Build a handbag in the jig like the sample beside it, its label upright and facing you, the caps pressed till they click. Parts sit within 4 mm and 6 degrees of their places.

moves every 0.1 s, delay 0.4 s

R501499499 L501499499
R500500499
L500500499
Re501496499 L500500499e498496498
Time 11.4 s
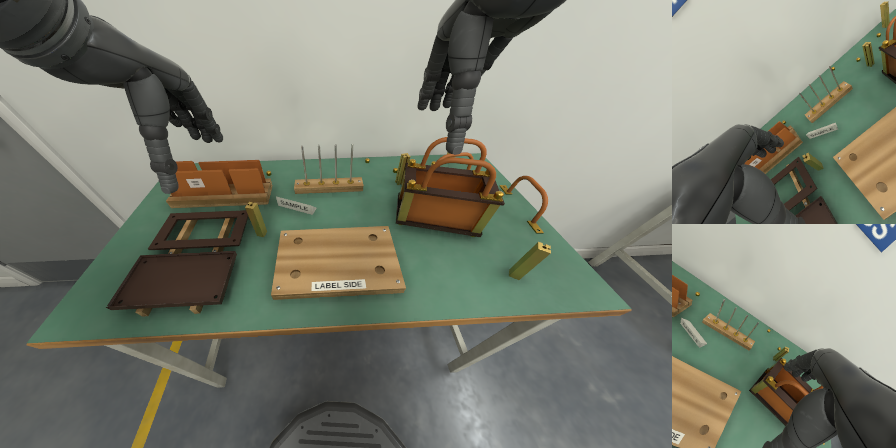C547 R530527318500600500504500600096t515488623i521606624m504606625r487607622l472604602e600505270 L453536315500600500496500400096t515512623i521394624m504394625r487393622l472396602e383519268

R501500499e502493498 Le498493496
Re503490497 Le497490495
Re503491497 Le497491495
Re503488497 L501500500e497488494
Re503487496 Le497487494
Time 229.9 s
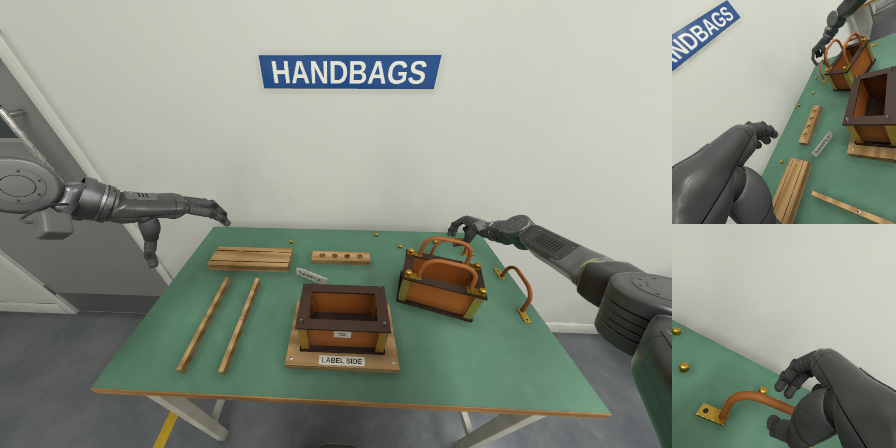C538 R604631399474593525501475597028t515525624i524568625m506568625r490540566l478539560e607570290 L426576333513598511428517433096t516525615i521380615m504380617r487379613l472384593e364550248

Rt500504500i500496500m500495500
Rt500504500i500496500m500495500
Rt500504500i500496500m500494500
Rt500504500i500496500m500494500
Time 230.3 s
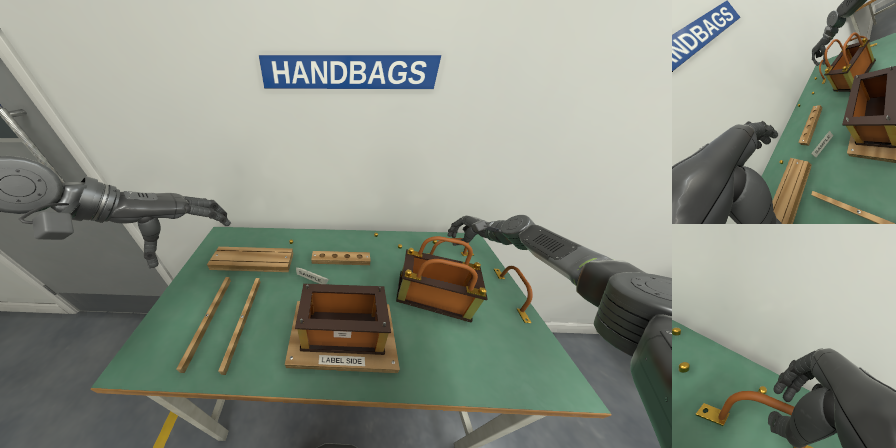C538 R604631399474593524501475597019t515530624i524565625m506563626r490540566l478539560e607570290 L427576334513598511428517433096t516525615i521380615m504380617r487379613l472384593e364550248

Rt500499500i500496500m500500499
Ri500495500
Ri500495500
Rt500503500i499500500m500499500
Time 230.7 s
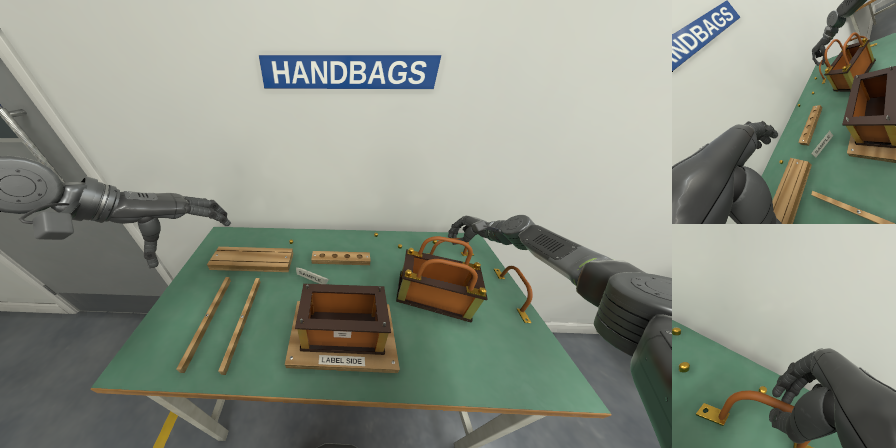C538 R604631399474593524501475597009t515534625i524559625m506557626r490540566l478539560e607570290 L427576334513598511428517433096t516525615i521380615m504380617r487379613l472384593e364550248

Rt500508498i499499499m500497499r500500499l501500499
Rt501512496i499497498m500495498r500500497l501500497
Rt501513496i499494498m500494498
Rt501511497i499494498r500500497l500500497
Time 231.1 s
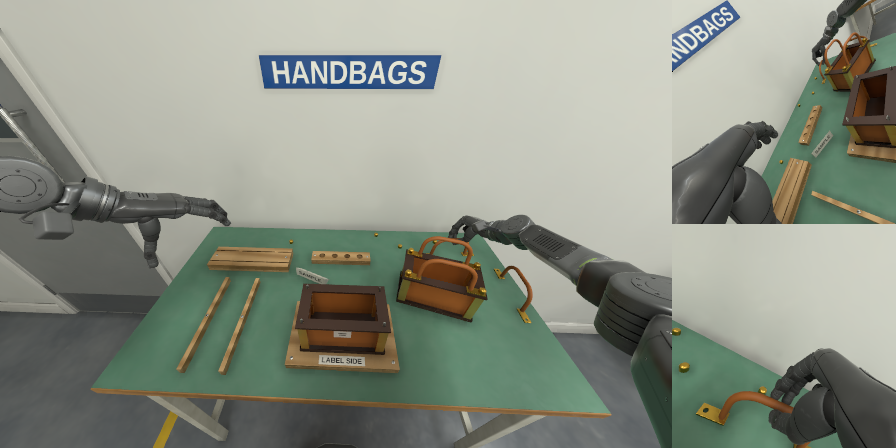C538 R604630399474593525501475597010t515532625i524555626m506558625r490540566l478539560e607570290 L427576334513598511428517433096t516525615i521380615m504380617r487379613l472384593e364550248

Rr500500497
Rr500500497l500500498
Rm499495497r500500497l501501498
hold
R500492499r500501497l500501498
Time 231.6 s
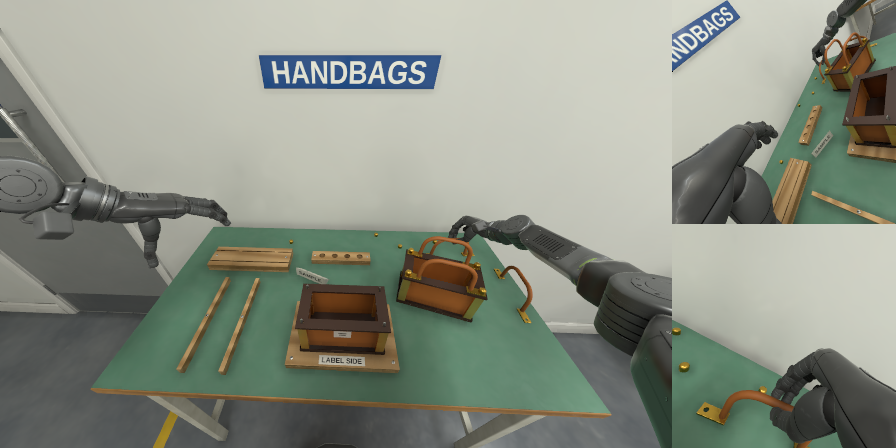C538 R604631399474593524501475597007t515535624i524556625m507557625r490540563l479540556e607570290 L427576334513598511428517433096t516525615i521380615m504380617r487379613l472384593e364550248

R500481499
R501464499
R501450499m500495498r499501499l500501498
R500441499e511463493
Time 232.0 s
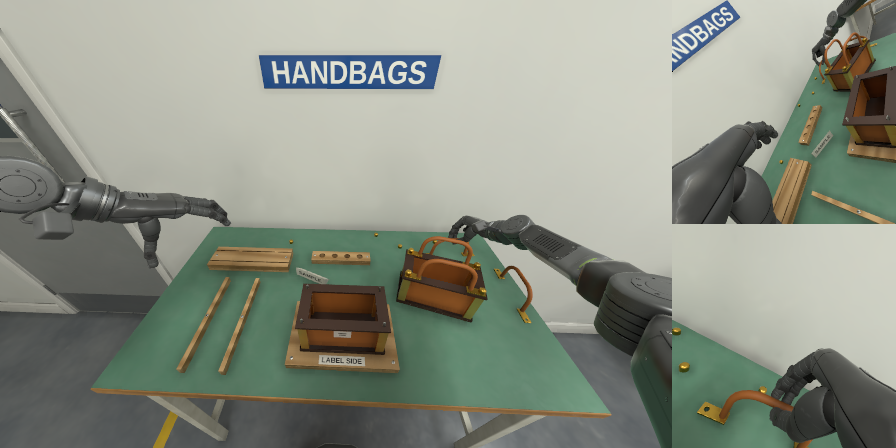C538 R604631399474593524501475597007t515535624i524556625m506557625r490540559l479540554e607570290 L427576334513598511428517433096t516525615i521380615m504380617r487379613l472384593e364550248

R500439499e507461495
R500438499r500501499
R500437499
R497438497
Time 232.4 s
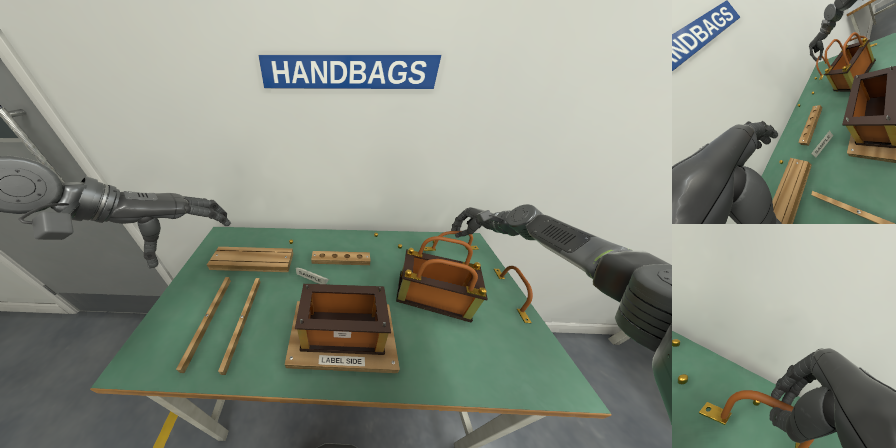C538 R604620399474593525501475597007t515535624i524556625m506556625r490541557l478541552e610563288 L426576333513598511428517433096t516525615i521380615m504380617r487379613l472384593e364550248

R492440494
R482447488e504464487
R468461479e509465480
R456477471e511467476
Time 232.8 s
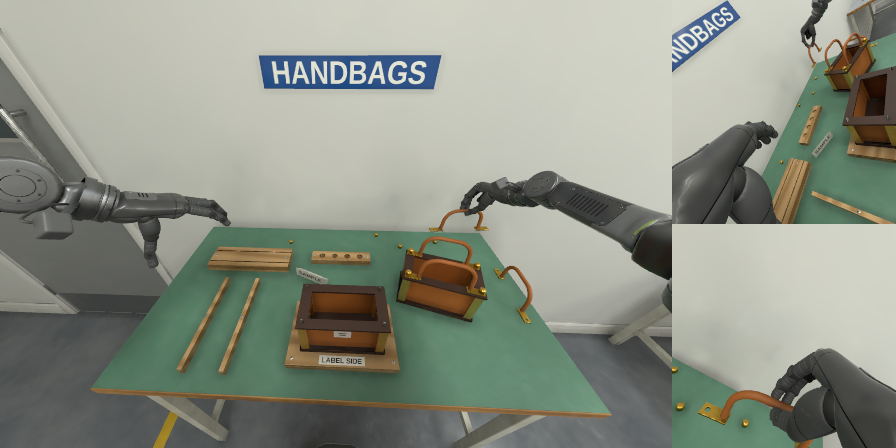C538 R604597399474593525501475597007t515535624i524556625m506557625r490542556l478542551e613550287 L427576334513598511428517433096t516525615i521380615m504380617r487379613l472384593e364550248

R449489466e512477476
R448495466e511487480
R448497466500499501500e510496485
R448496467e506495489
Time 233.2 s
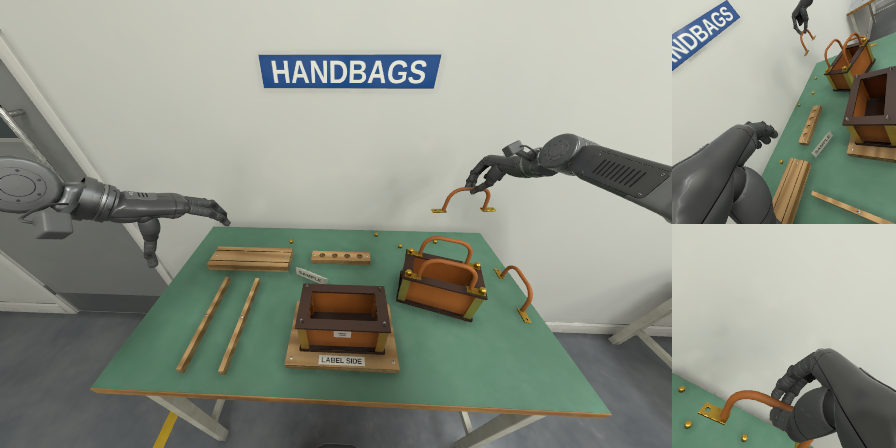C538 R598577395474593525501475597007t515535624i524556625m506557625r490542556l478542551e614537282 L426576333513598511428517433096t516525615i521380615m504380617r487379613l472384593e364550248

R448496467e501489492
R447496467499499500500
R447496467
R448497467
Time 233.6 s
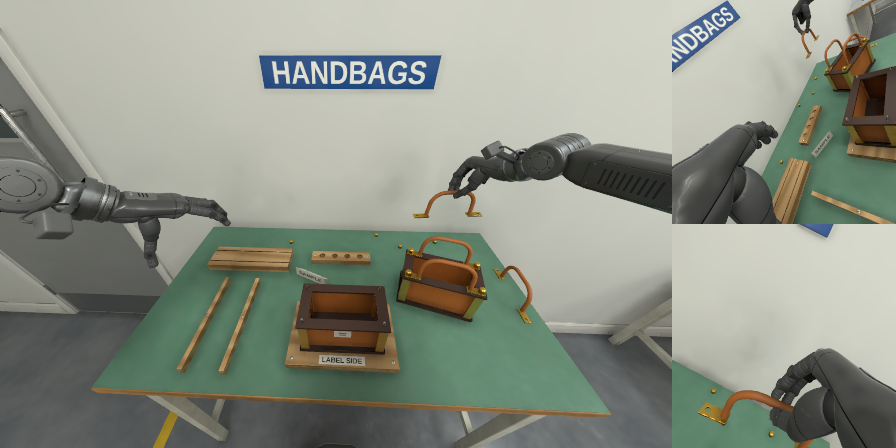C538 R576574382474593525501474597007t515535624i524556625m506557625r490542556l478542551e619530273 L427576334513598511428517433096t516525615i521380615m504380617r487379613l472384593e364550248

R448497467e490487505
R449496467e487486508
R449497467e485486510
R449497467e481486513
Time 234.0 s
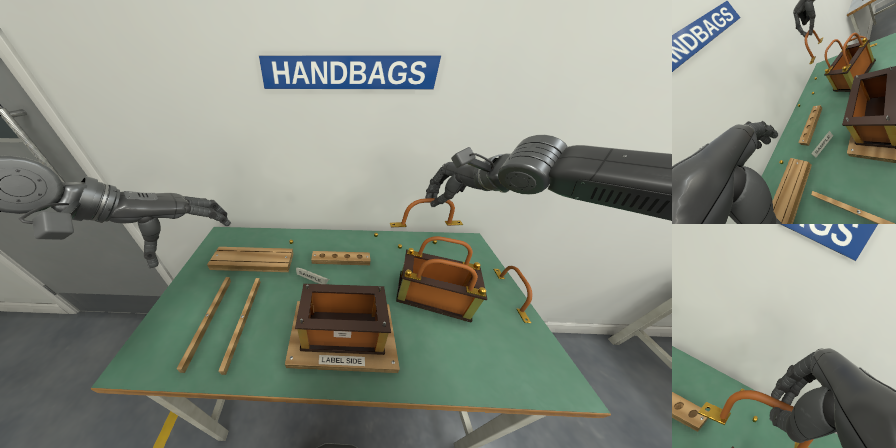C538 R559573371474593524500475597007t515535624i524556625m506557625r490542556l478542551e619526272 L427576334513598511428517433096t516525615i521380615m504380617r487379613l472384593e364550248

R448497467500499500500e478485515
R448496467e473483517
R449497467e469483518
R450503468e465485520
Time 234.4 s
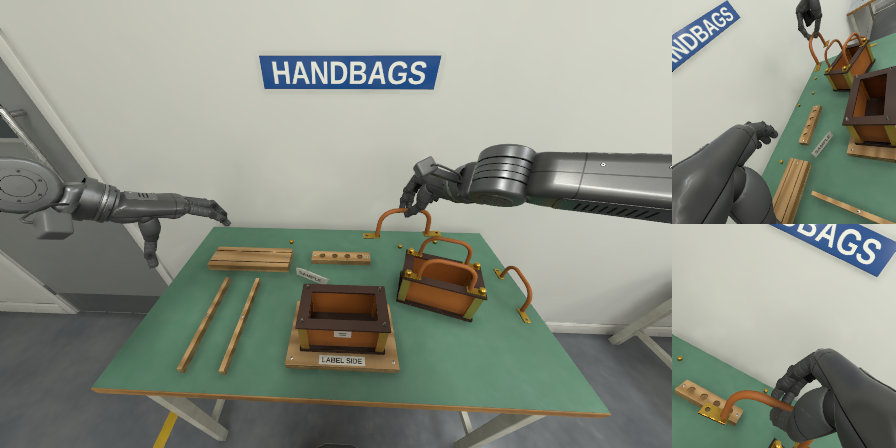C538 R539572358474593524500475597007t515535624i524556625m506557625r490542556l478542551e614522275 L427576334513598511428517433096t516525615i521380615m504380617r487379613l472384593e364550248

R453513470e464491523
R464528476499499501500e467503525
R479542485e477515525
R494547494
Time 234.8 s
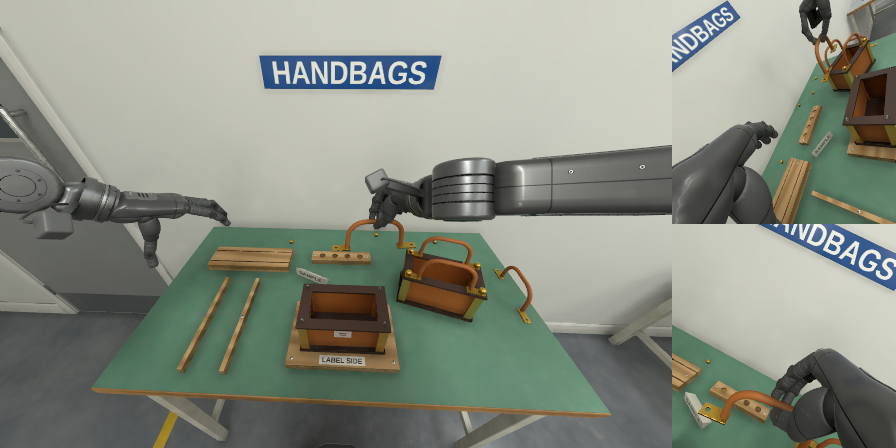C538 R517571344474593524499474597007t515535624i524556625m506557625r490542556l478542551e601514283 L427576334513598512428517433096t516525615i521380615m504380617r487379613l472384593e364550249

R500540498500500500500
R501525500
hold
R501502499
